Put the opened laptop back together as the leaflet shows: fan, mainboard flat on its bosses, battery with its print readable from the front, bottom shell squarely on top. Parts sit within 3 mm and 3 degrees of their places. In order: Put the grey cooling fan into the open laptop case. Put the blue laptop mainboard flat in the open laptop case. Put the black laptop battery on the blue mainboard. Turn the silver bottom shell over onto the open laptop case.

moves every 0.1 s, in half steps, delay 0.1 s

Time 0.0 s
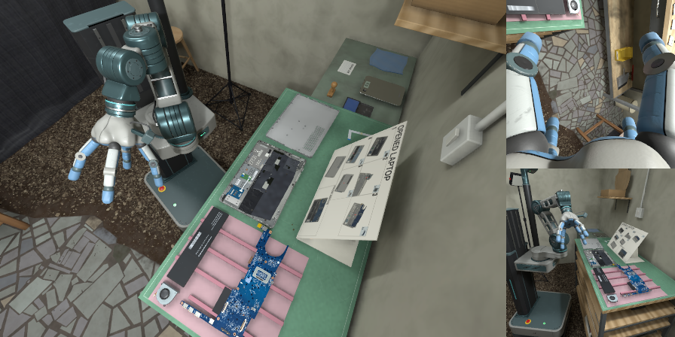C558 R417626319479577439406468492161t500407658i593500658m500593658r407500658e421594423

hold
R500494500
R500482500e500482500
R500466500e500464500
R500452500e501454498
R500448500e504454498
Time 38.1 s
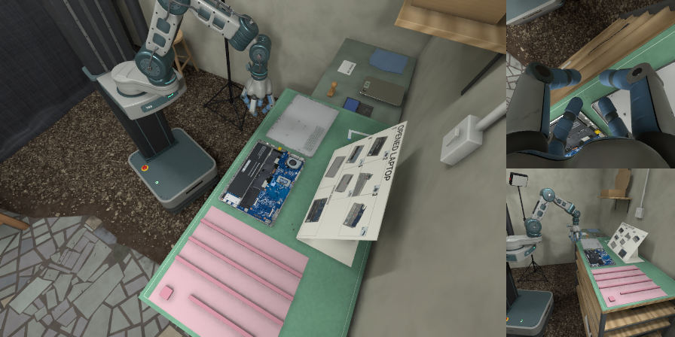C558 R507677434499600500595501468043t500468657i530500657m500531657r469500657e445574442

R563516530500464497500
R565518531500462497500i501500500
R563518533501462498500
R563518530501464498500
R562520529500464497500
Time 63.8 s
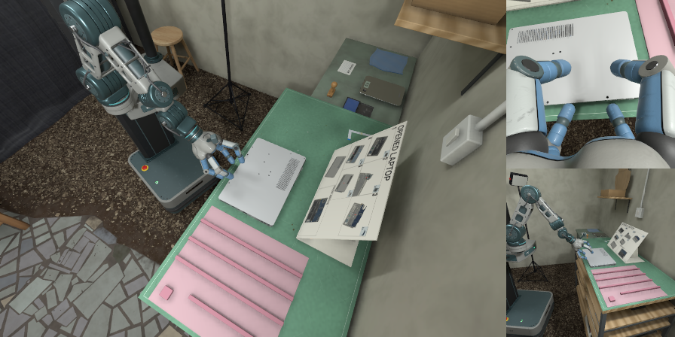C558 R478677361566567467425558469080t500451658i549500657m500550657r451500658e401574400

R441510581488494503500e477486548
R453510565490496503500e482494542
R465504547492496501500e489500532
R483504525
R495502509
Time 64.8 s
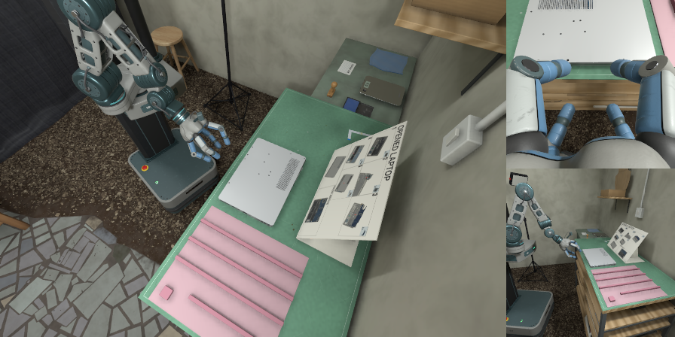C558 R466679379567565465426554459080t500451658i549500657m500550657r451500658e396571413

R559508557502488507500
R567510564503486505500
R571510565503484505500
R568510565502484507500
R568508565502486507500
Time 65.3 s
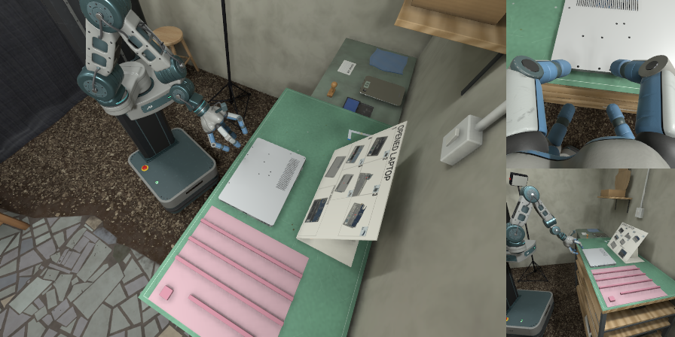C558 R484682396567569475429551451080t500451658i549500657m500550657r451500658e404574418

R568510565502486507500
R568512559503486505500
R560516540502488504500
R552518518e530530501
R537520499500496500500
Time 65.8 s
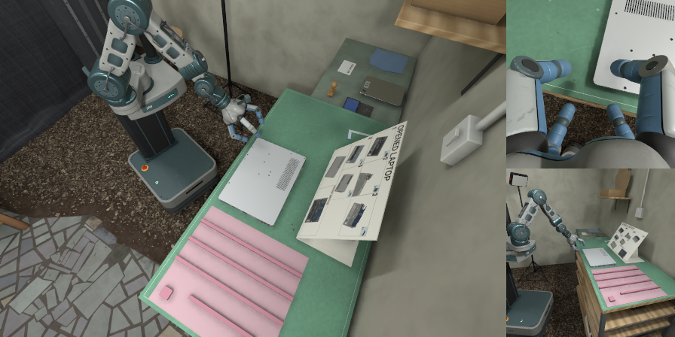C558 R502686410566574484433548444080t500451658i549500657m500550657r451500658e417578422

R524516489
R517510491
R510504497
R504500498
R507500498
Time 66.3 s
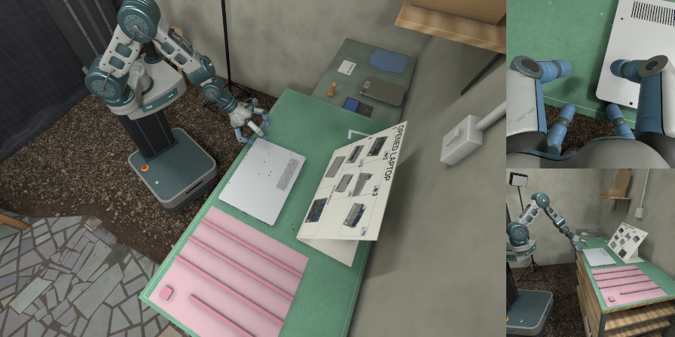C558 R507689409566574484433548443080t500451658i549500657m500549657r451500658e421583421

R507500498
R506500499r499500500
hold
hold
hold
R496498502
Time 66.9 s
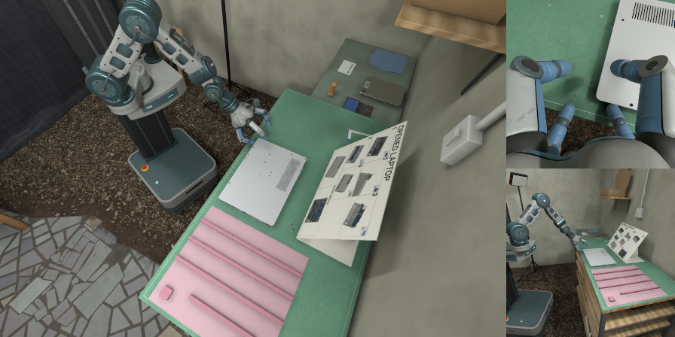C558 R509688409566573484433548443080t500451658i549500657m500550657r451500658e422583421

R488494506
R473488509
R458484508
R440480511502498501500
R430476513500496503500
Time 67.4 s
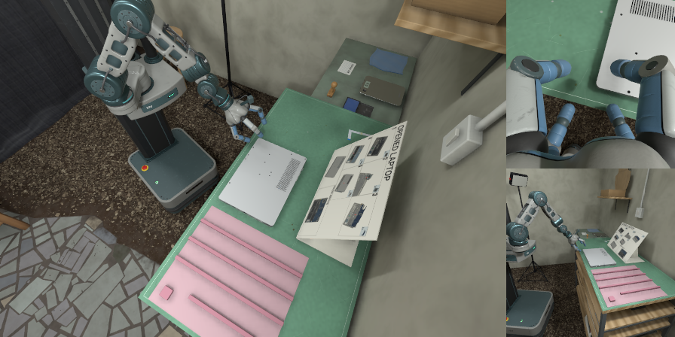C558 R503686410566573484433548443080t500451658i549500657m500550657r450500658e418580422

R426474515500496503500
R429474515
R440480511500498503500
R455486508
R478492505
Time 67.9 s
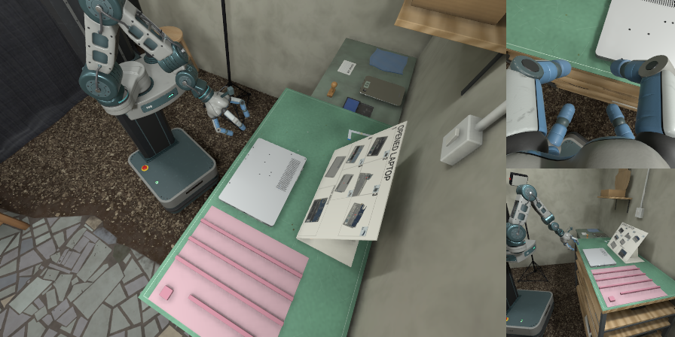C558 R484679414566574486434547441080t500451658i549500657m500550657r450500658e402572422

R493498502
hold
hold
hold
hold
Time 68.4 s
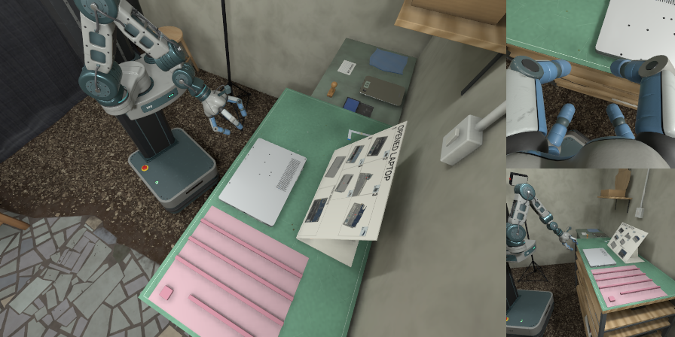C558 R482679415565575487434547441080t500451658i549500657m500550657r450500658e399571422

hold
hold
hold
hold
hold
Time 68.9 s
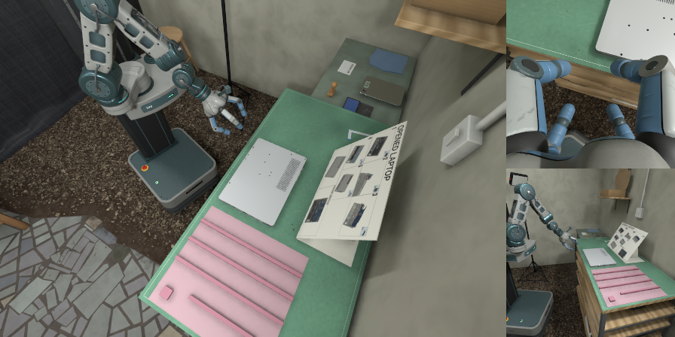C558 R482679415565575487434547441080t500451658i549500657m500550657r450500658e399571422

done
